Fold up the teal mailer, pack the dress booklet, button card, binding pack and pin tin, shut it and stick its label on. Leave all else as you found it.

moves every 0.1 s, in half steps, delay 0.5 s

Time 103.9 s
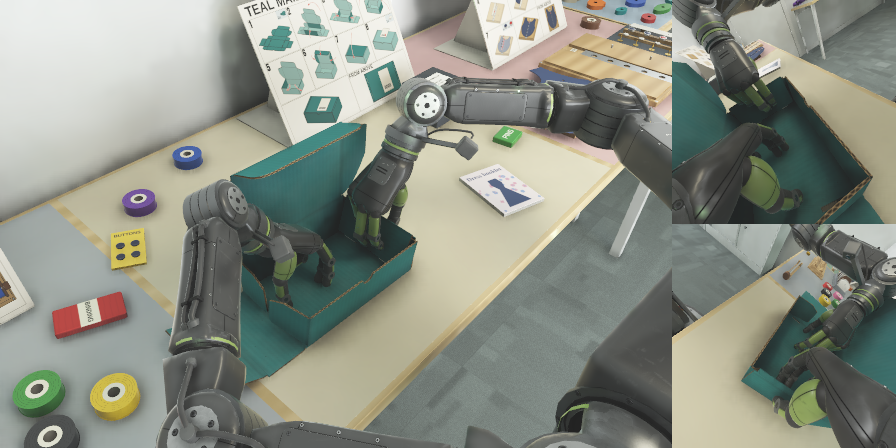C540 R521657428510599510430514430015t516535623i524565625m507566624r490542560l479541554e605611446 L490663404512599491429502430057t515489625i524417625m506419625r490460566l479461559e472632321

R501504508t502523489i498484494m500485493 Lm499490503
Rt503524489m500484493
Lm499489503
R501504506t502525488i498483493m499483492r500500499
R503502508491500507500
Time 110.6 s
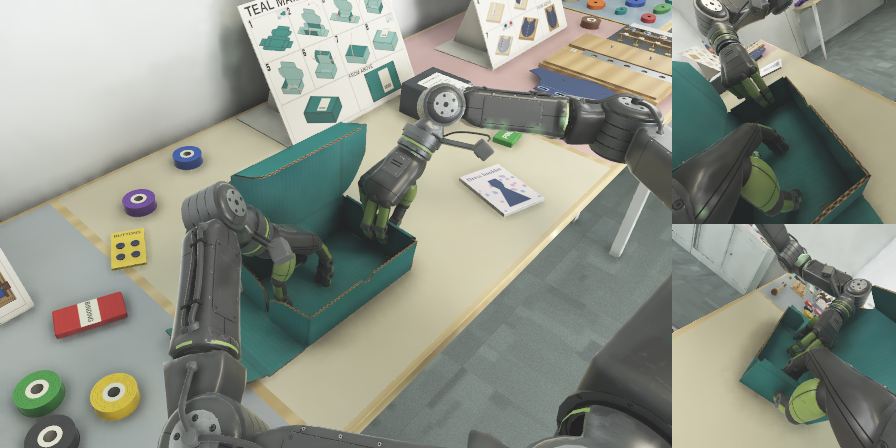C540 R522658429498600500429499430003t518540622i524558624m508558623r490543556l478542551e610614448 L489664404512599491429502429057t515489624i524417625m507418625r490460566l479461559e472633321

R501500510478502520500 Lt497505500
R503500506478502522500
R503498506478500522500
R503496506480500518500 Lm498481502
R502496504489500511500t504534479i496482492m499484491
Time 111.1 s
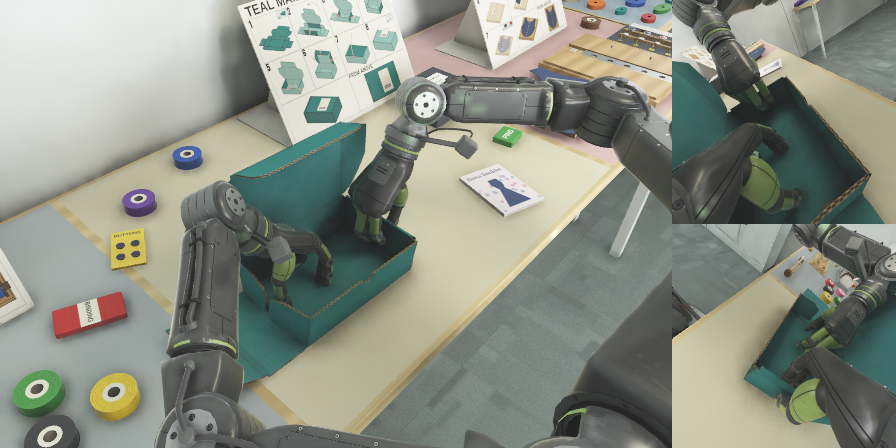C540 R522657428507600506429510430003t516539622i522557624m504557623r490543556l478542551e608613447 L489663403512599491429502429056t515489625i524417625m507417625r490460566l479461559e472633321

hold
Lt497506499
hold
Rt503532481i494483492
R498500500505500494500t502526487i494486494m504487493
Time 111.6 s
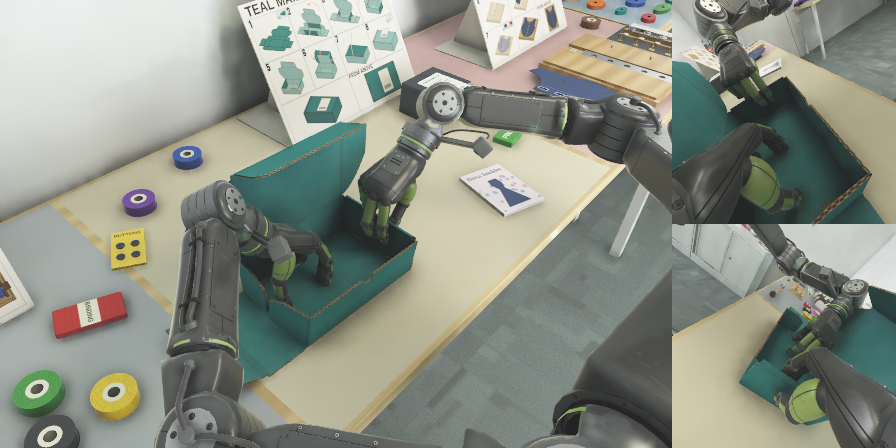C540 R522657429488599488430483431003t517541622i525558624m506558624r490543556l478542551e616621448 L489663403512599491429502430056t515489625i524417625m507417625r490460566l479461559e472633321

R498504500507500491500t501522490i495488495m504489495
R500502502498502500500t501519492i497489496m504490496
R502502504487502511500t501517492i498490496m502492496 Lt497505500
R503506506482500517500t501515494i498491497m501493497e524524500
R503510506482500517500i498492497m500494497
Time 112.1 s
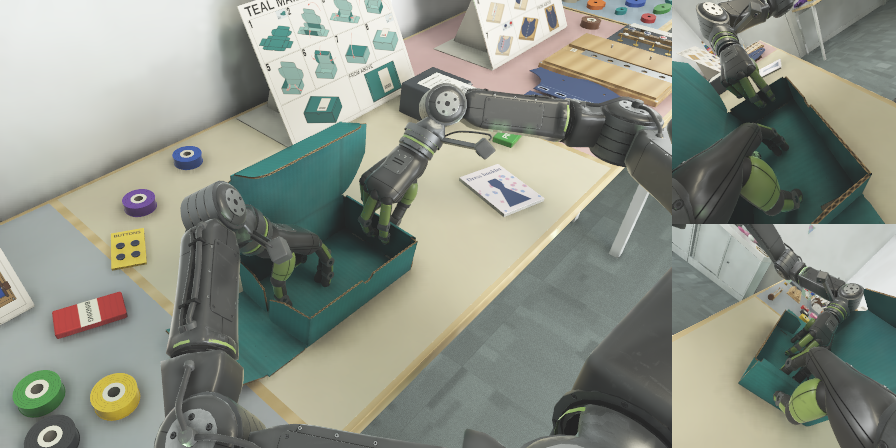C540 R522657429488599488430483431003t517540622i525558624m501558624r490543556l478542551e616621448 L490664404513599491429503430057t515489624i524417625m507418625r490460566l479461559e472633321

R502516504487500511500t501514494m499495497
R500522504t501513494i499493497
R500528502t501513495 Lt497505501
R500534502501502494500
R500540502503500492500t500512496m500494497
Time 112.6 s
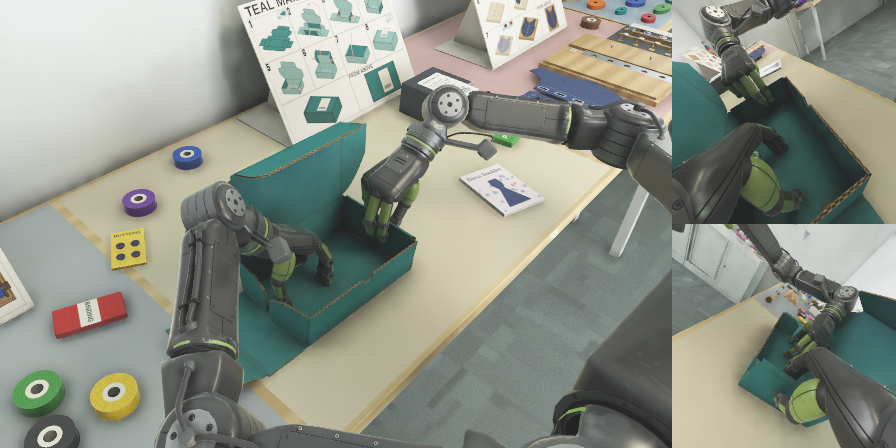C540 R522657429483597483431476432004t517540622i523559625m507559624r490543556l478542551e618623448 L490664403512599491429503430057t515490624i524417625m506418625r490460566l479461559e472633321

R498546502503500488500
R498546500503500486500 Lt498505500
R498546500503500486500
Lt500504500m501489502
Lt501497500i500503500m501500501r500500499
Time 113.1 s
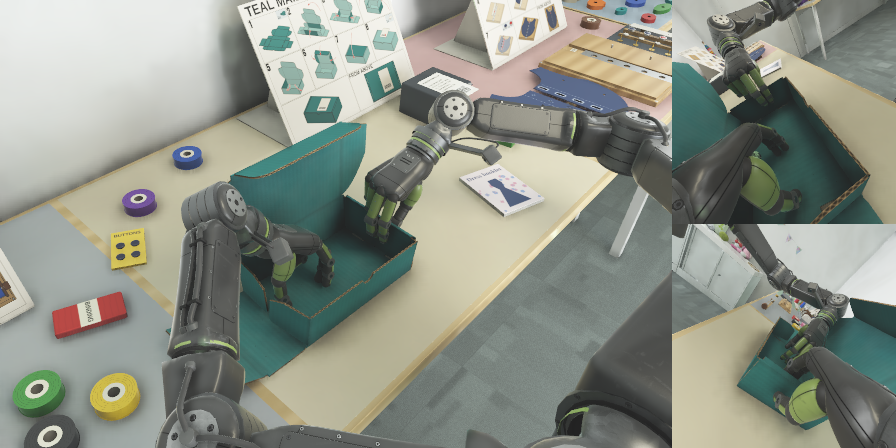C540 R522657429477595480432470433004t517540622i523559624m506559624r490544557l478542551e620626448 L490663403512599491429502430057t514489625i524417625m505417625r490460566l479461559e472633321

R500546502 Lt501491499i500505500m501504500r500500497l501499498
Lt501489499i500505500m500505500
R500544500501500486500t500515494i499491497m499492496r500499500 Lt501491499i500502500m500503500r500500497l501499497
R496528498515502471500t502527486i498484494m499486493l500500501 Lt500492500i500499500m500502501r500500497
R492514495530502458500t503533480i497481491m498482490 Lt500494500i500497500r500500497l500500498
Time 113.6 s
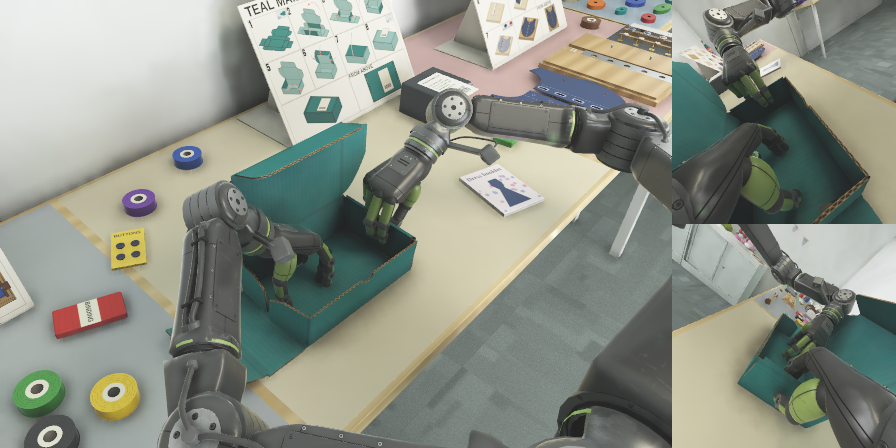C540 R522658429480597484432475432004t517540622i523559624m507559624r490544556l478542551e619624448 L490663403512599491429502429057t514490625i524417625m506417625r490460566l479461559e472633322

R491506493534500455500t504534480i497479491m498481490e436434492 Lt500495500m500501501l500500498
R492502495532500461500e441438487 Li500498500m499500502r500499499l500500499
R496502500520500476500t504536479i496482492m499483492l500500499e461466488 Lt499496500r500499500l500500501
R504502498507500491500t502538477m496485493 Li500499500r500499501
R506502503491500507500t502540476i491485493m497486493 Lt499497501r500500502l500500502
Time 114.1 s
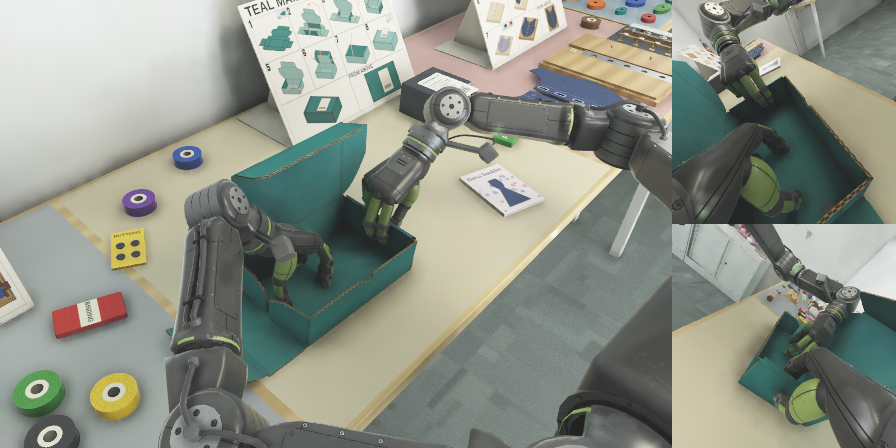C540 R522658429490599493429488430003t517541622i524559625m507559624r490543555l478542551e613618448 L490664404511599490429501430056t515491624i524421625m507418623r490460562l479460556e472632322

R503500506480500516500 Li500499500
R505500507478500520500 Lt499497501r500500502l500500502
R506500505478500522500
R506498505480500520500t504537477i495482492 Lr500500501
R504498504482500519500i495481491m496483491
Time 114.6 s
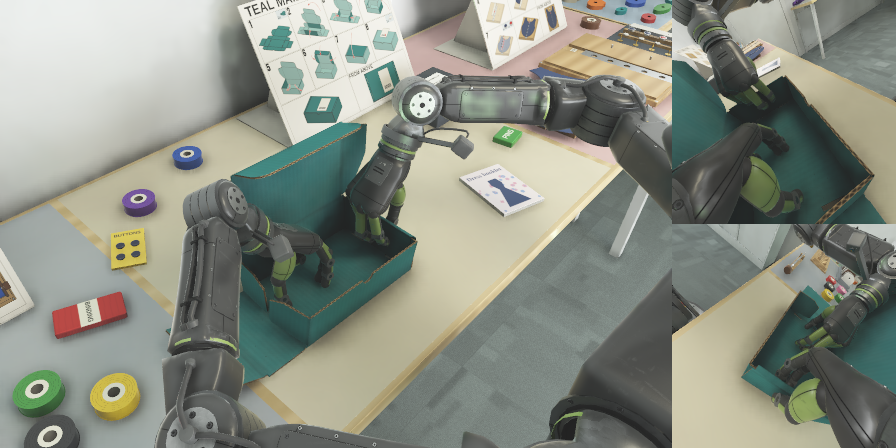C540 R521657429511599510429515431003t517538623i526556624m507557623r490543556l478542551e606611447 L490664404511599490429501430057t516490624i524419625m507417623r490459562l479460556e472634322

R502496502487500511500 Lt499496500
hold
Lt499495500r500500499l501500499
hold
R502498498500498498500t503533480i492482492m496484491r500501499 Lt499496500
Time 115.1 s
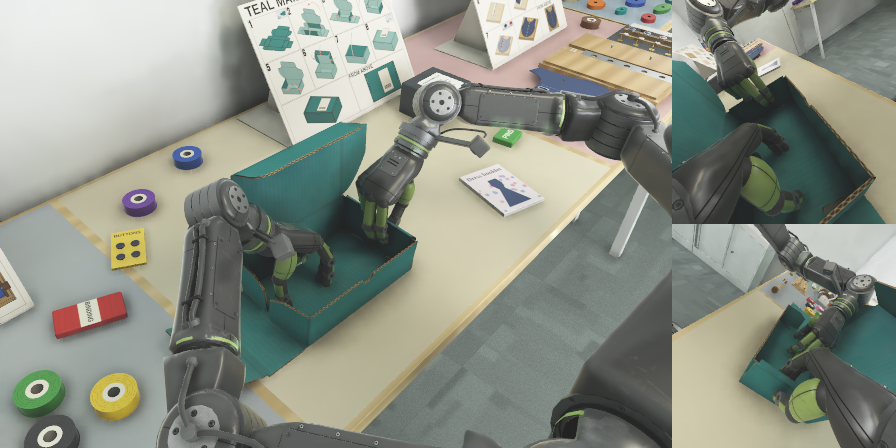C540 R522657429491599491429487431003t518541622i525558625m509558624r490543556l478542551e616620448 L490664404511599490429501430058t516491624i524418625m507418624r490459564l478460558e472633322

R500500498505498494500t502527485i492485493m496487493
R500504498507498491500t502523488i493487494m497489494 Lt499497500l500500501
R500502500498500500500t502520490i496488495m498490495 Lr500500501
R502502504487502511500t503518492i498489496m499491496
R502506504482500517500t503517493i498491497m499493497
R504510504482500517500t502516493
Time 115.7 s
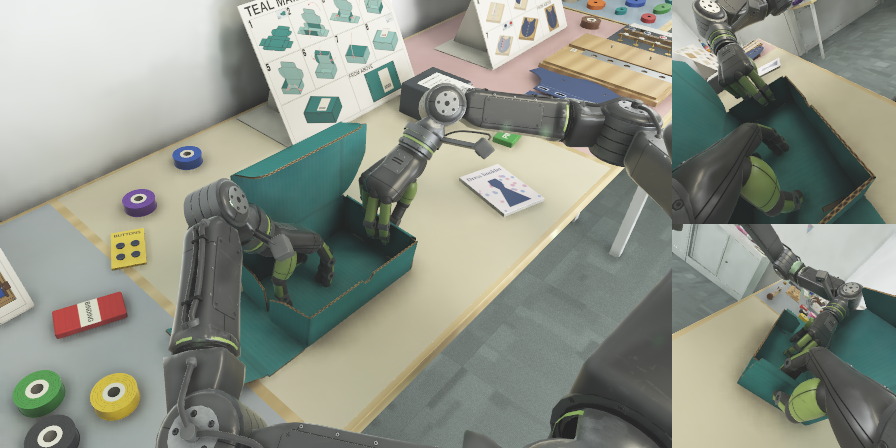C540 R522657429488598488429483431003t519541622i528558625m509558625r490543556l478542551e616621448 L490664404511599490429501430058t516491624i524418625m507418623r490459563l479460557e472633322

R502516504487502511500t502516494i498492497
R500522502t502515494m500494497
R500528502i499492497
R500534502501500494500t502514494 Lt500497501m500499502
R498542502503500492500t500512495m500493496
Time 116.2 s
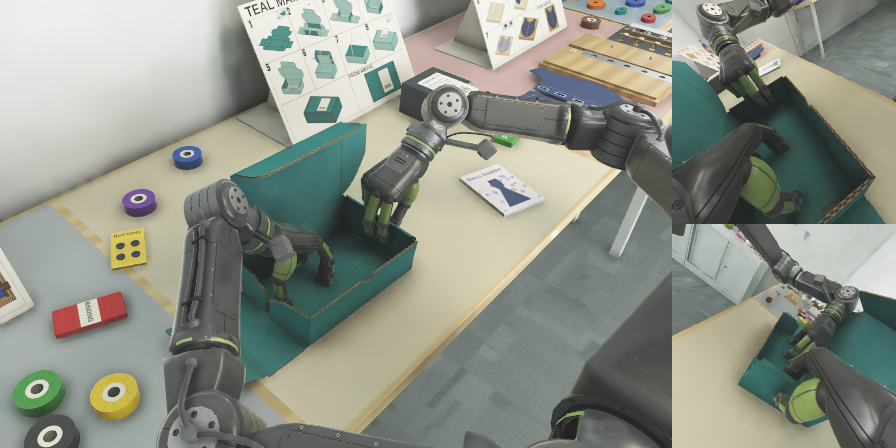C540 R522657429482597482431474432004t517540622i523559625m506559625r490544556l478542551e619625448 L490664404511599490429501430058t516491624i524418625m507418623r490459564l479460558e472634322

R498550500503500488500 Lr500500501
R498552500503502486500
R498552500503502486500 Lt500497500
Lt500496500m500500501r500500499
hold
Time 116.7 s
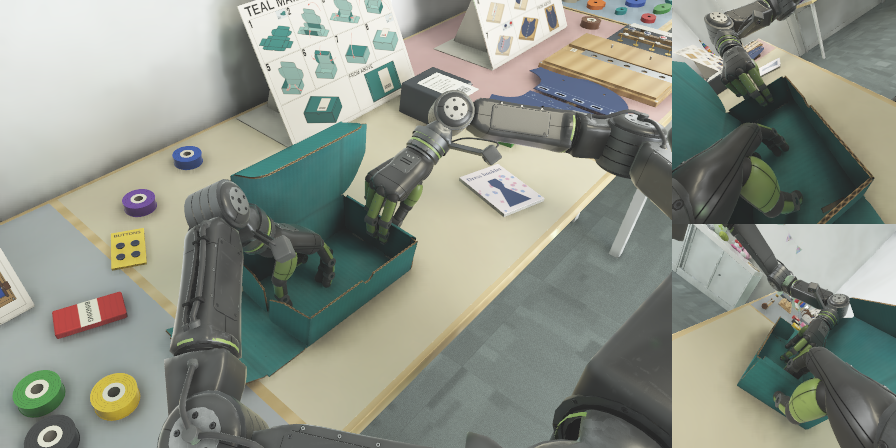C540 R522657429477595480433470433004t517540622i523559625m506559625r490545557l478542551e620627448 L490664404511599491429501430058t515491624i524418625m506418623r490459564l479460558e472634322

R500550502497500490500 Ll500500499
Lm500500502
Rt500508498i499494498m499495498r500499500
R500550500497500490500t500503499i500498499m500498499 Lt500497501
Rt500499500i500501500m500501500r500500501 Ll500500501
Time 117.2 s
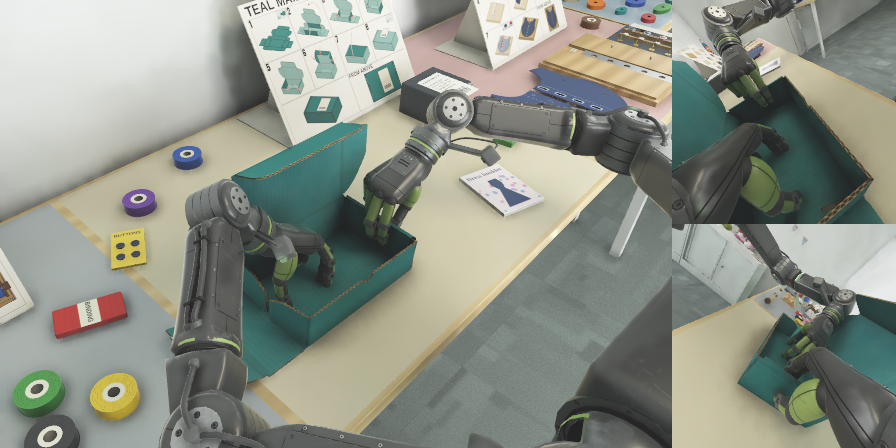C540 R522658429479597485431475432004t517540622i523559625m507559625r490545556l478542551e619625448 L490664404511599490429501430058t515491624i524418625m506418623r490459564l479460558e472634322

Rt500499500i500501500r500501500
R500550502m500501500r500501500
Rr500500501 Lt500495500i500501500
Rr500499500 Lt500494500m500501501r500500499l501500499
Lr500500498l501500498
hold
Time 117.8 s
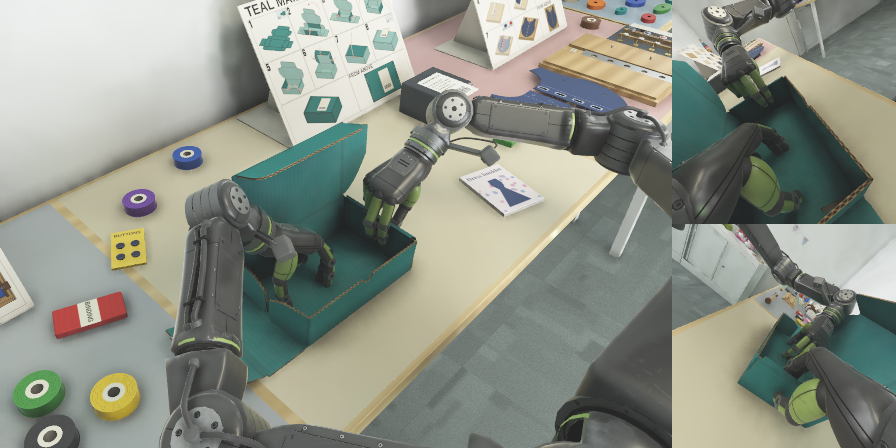C540 R522658429479597485432475432007t517538622i524560625m507560625r490545556l478542551e619626448 L490664404511599490429501430058t515491624i524418625m506418624r490459564l478460558e472634322

Lt500496500m500501502
Rt500502499 Li500499500
R502544502t500500499i500502500m500502500 Lt500497500m500500502r499500501
R502536500499500484500 Ll500500501
R502526500504502480500r500500501e486482501
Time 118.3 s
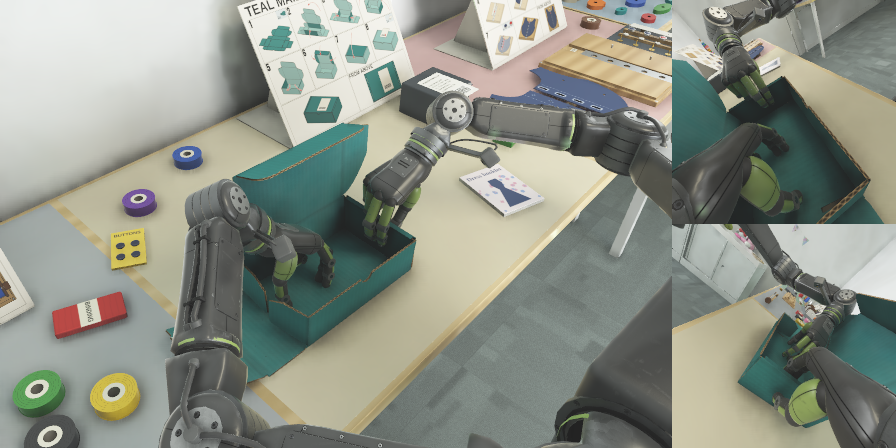C540 R522658429479597485432475432008t517537622i524560625m507561625r490544556l478542550e619626448 L490664404511599490429501430057t515490624i524419625m506418623r491459562l479460556e472634322

R502514498506502476500 Lr500500501
R502502496508500479500 Lt500497501r500500501l500500501
R501496494508500483500t500500501
R500488496505500488500 Lr500500501
R498486500503500494500
R498488500r500500499 Lt499496500
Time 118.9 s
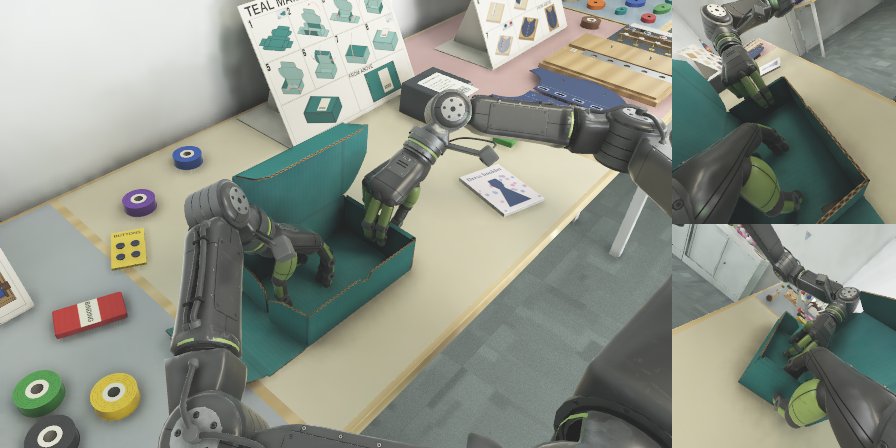C540 R522658429484598489430481431010t517537621i524562625m507563625r490544556l478542550e617622449 L490664404511599490429501430058t515491624i524418625m507418623r490460563l479460557e472633322

R498482502 Lt499495500i500501500m499500502
R498468504 Lr500500499l501500499
R501450514498504504500
R505438533491508511500 Lt499496500
R512448569482514522500i499498499m500498499e542502506 Li500499500
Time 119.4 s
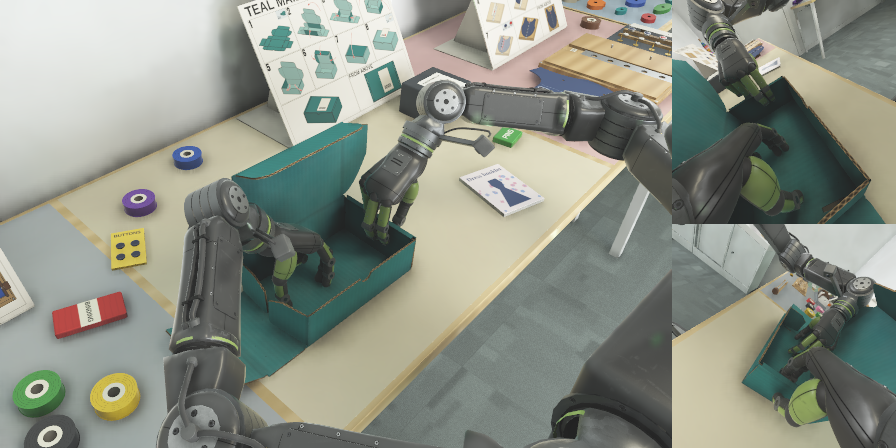C540 R523656429495600494428492431011t517537622i524563625m507563625r490544557l478542551e615618448 L490664404511599490429501430058t516491624i524418625m507418624r490460564l478460558e472633322

R517470598475520532500t499497501i500501500m500501500r500498503l501499503
R518490616471526538500t498494501r500499504l500499503 Lt499497500
R508504617473526534500t498493502r500498505l501498506 Lr500500501l500500501
R475514602484522519500i500501500r500496505l500499503
R443518573496516504500t499497501i500501500r500497504
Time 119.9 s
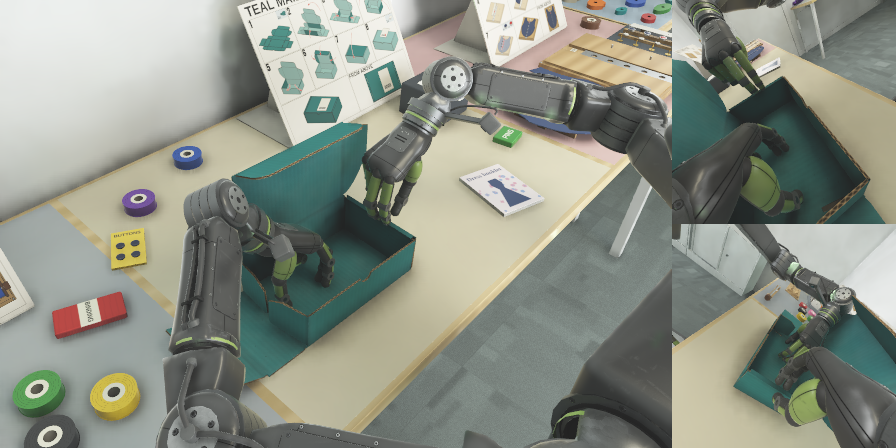C540 R524645432490599491427487433011t517537622i524563625m507563625r490544556l478542551e616615449 L490664404511599490429501430057t516491624i524419625m507418624r490460563l479460557e472633322

R430518524503502494500r500498503l500500502e422488491
R437514484507490491500t500499500r500500502
R467510463507482493500t500499500r500500502 Lm499499502
R502506456504478496500l501500502
R524502454502478498500
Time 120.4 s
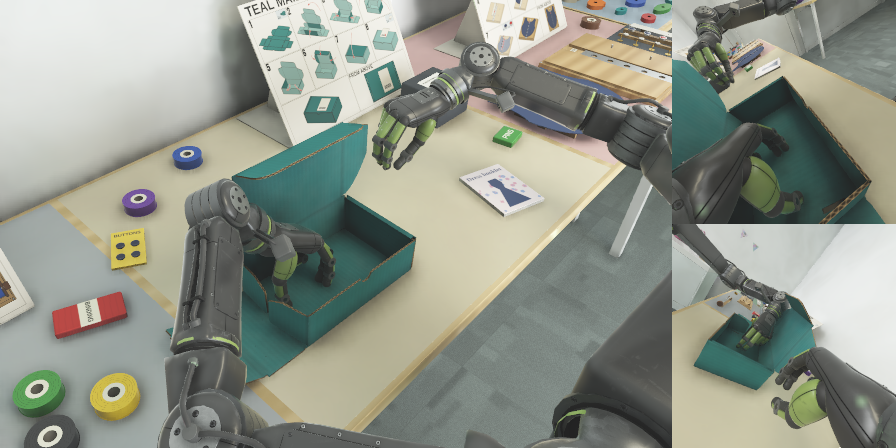C540 R523642462460588476423453457019t516530624i523564625m507564625r490540563l478539556e619624449 L490664404511599490429501430059t515492624i524418625m507419623r490460564l479460558e472634322

R530500452500480500500
R525496450498486502500
R513490449493492505500
R501484448491504511500i501502501e542510504 Lr500500501
R488482449489518513500
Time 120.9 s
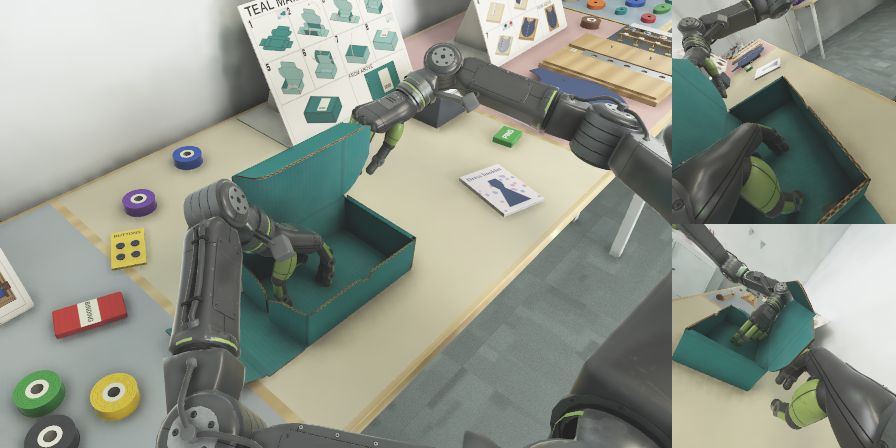C540 R515645456467591475427459446020t515529624i523564625m507564625r490540566l479539558e611623447 L490664404511599490429501430058t516491624i524418625m507419623r490460564l479460558e472634322

R480482452491534513500m500502500
R472482455493546513500m500503501
R469486463495550510500m500504501
R472492473497542506500i500499500m500505502e532462503
R497496494e520474502
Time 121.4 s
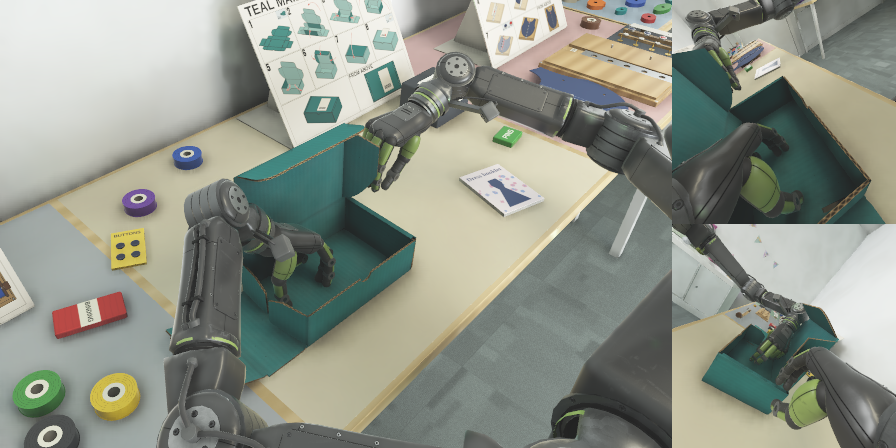C540 R520642442463588470432452445020t515529624i524565626m506563625r490540566l479539559e621626448 L490664404511599490429501430058t516492624i524418625m507419623r490460565l479460558e472634322

R523500516500498500500m500505501e522504498
R543504532498492500500m500504501e535516495
R551500537498494502500e545518492
R553498533e545512492
R544496528500502502500m500499499
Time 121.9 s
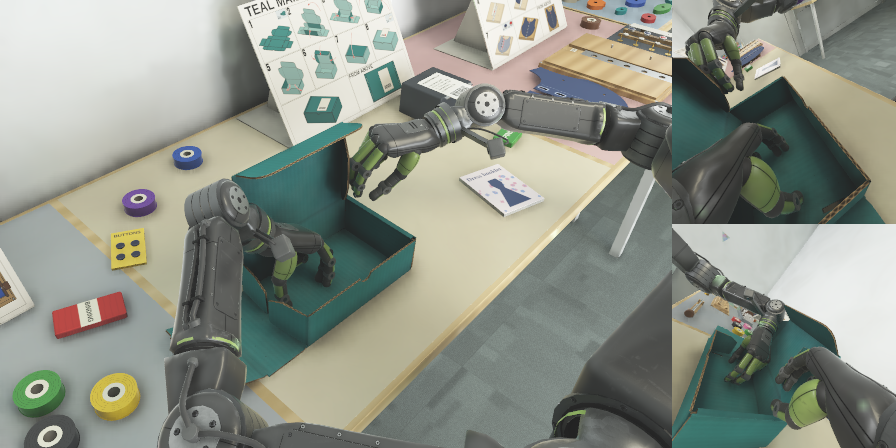C540 R513639434447583482421444474020t515529624i524565626m506563625r490540566l479539559e631622449 L490664404511599490429501430058t515492624i524418625m507419623r490460565l479460558e472634322

R525498516m500497499
hold
R496500502498500500500
hold
hold
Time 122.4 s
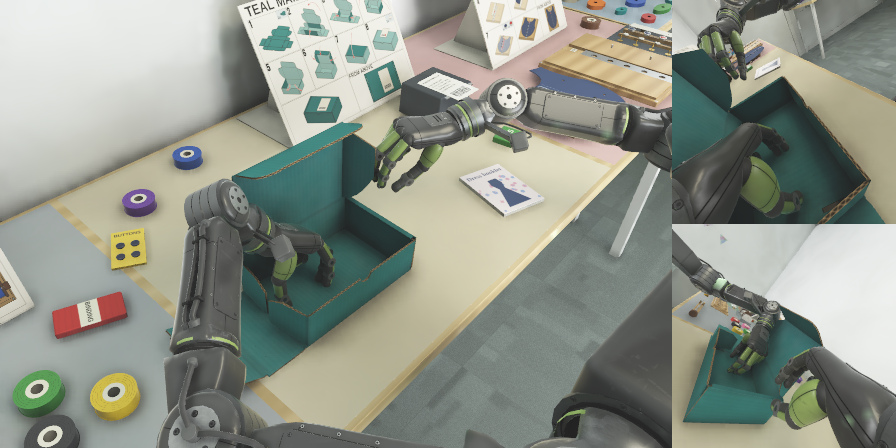C540 R526638441446582480423443473022t515529624i524564626m506568626r490540566l479539559e644624447 L490664404511599490429501430058t515492624i524418625m507419623r490460565l479460558e472634322

hold
hold
R494502499
hold
hold
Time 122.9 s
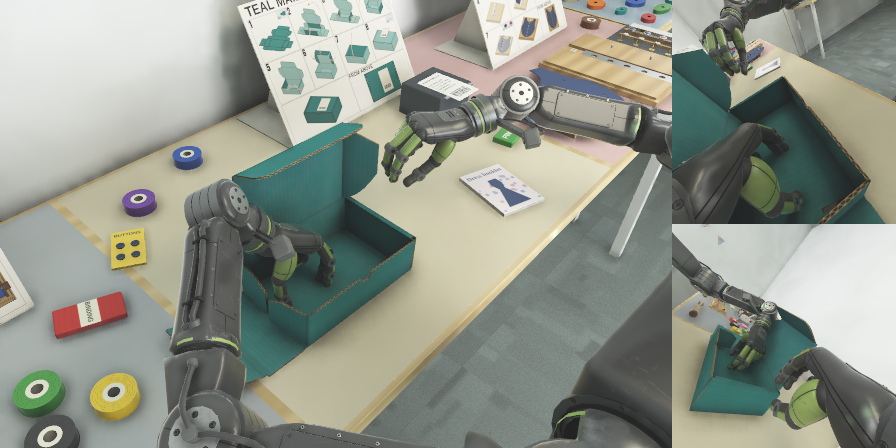C540 R528638442445581480423442474021t515529624i524564626m506565625r490540566l479539559e645625447 L490664404511599490429501430058t515492624i524418625m507419623r490460565l479460558e472634322

R496502502
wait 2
R512496483503512488500t500488500i500512499m500512500
R525492464506526476500t500482500i500518499m500518500
R524488456506532472500
R516492453505532470500i500509500
R502494450503532466500
R477502440502532460500
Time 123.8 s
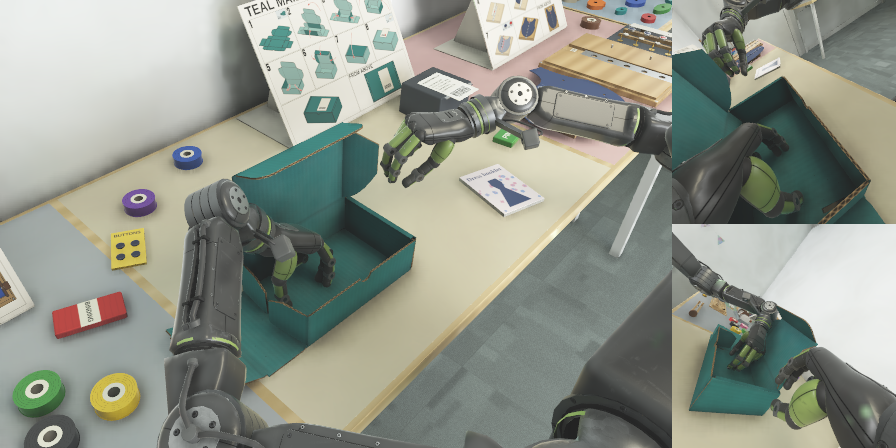C540 R529639441447583483420445477024t515527624i524566626m506567625r490540566l479539559e646623446 L490664404511599490429501430058t516492624i524418625m507419623r490460565l479460558e472634322

R450510433502532458500e379434511 L497532494
R425514435500524460500 L497520494498498502500
R412522446499512466500 L499502492500496504500
R410538468498502476500 L503480492503486506500
R423552489499496486500 L505458492507472511500t500500501i500499500m500500501r500500501l500500501
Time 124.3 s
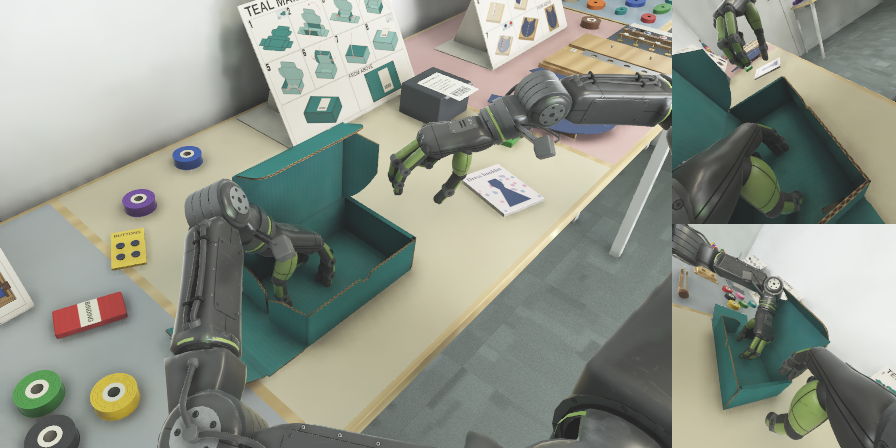C540 R533638427473596499404473501057t515511624i524583625m506583625r490540566l479539559e642606447 L490664404511599490429501430058t515492624i524418625m507419623r490460565l479460558e472634322

R446568501 L509440491509458515500
R471570505500498502500e472536500 L511440489507454513500
R490544505e490522501 L511464493505472507500m501498500
R508476495500500498500i501505500e500490498 L504512504498516498500
R510460495 Lm501495500
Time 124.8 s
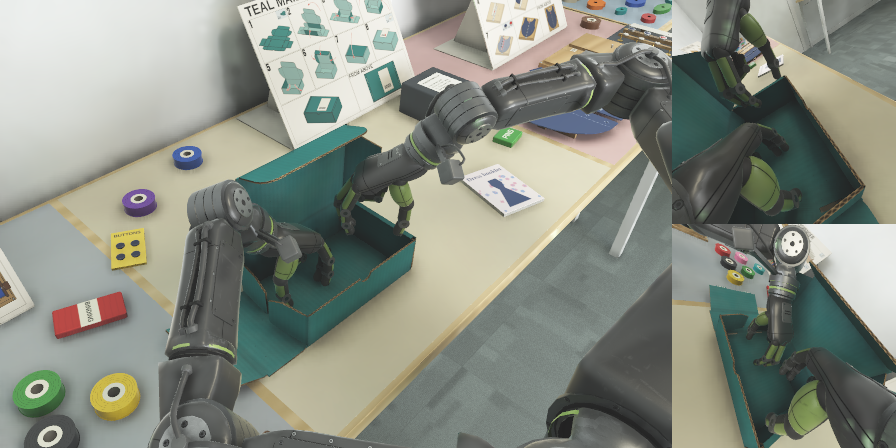C540 R512647417501600500401501511057t515511624i524583625m506583625r490540566l479539559e607599445 L490660403507600494437500423056t515488624i524418625m506418625r490460565l479460558e470632317

Ri501505500 Lm501495500
L504498500
hold
R502508498500498502500i501504500 L506492501502498500500m501497500
R498528500 L508478497504486502500
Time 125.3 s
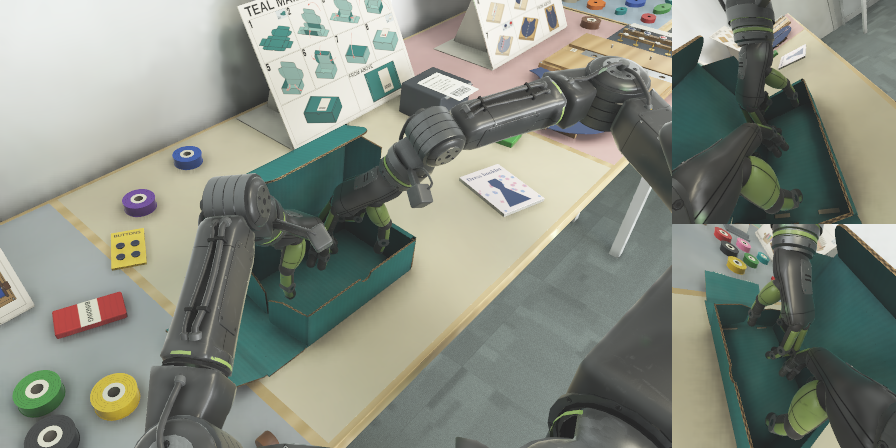C540 R509651417502600500401502511056t515511624i523581625m506583625r490540566l479539559e604601445 L490656402504600496447499415056t515489625i524417625m506418625r490460566l478460559e469630314

R496546502500498504500 L510468495504478504500
R494554499i501504499 L512464495504476504500
R496544500500498502500 L510466497504474504500
R500520500i500499500 L508468495504472504500m500501500
R504508500i500498500 L501466486502468504500
R504512500 L489464471500460502500m499502500
